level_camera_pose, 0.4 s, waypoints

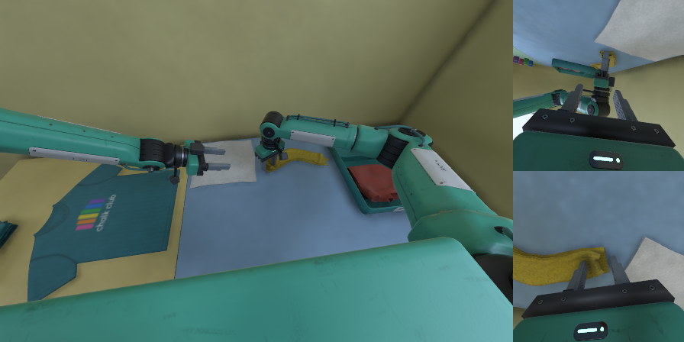R 52 568 474, 0 100 0, -81 0 -58, 44. L -110 432 386, 85 44 31, -34 -1 94, 59. Base. Head -8 52. Camera 586, 0 79 61, 100 0 0
R513642368500600500419500442044 L472608347585544531466499594059 B500500500 E500500

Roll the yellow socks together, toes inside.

R513644368
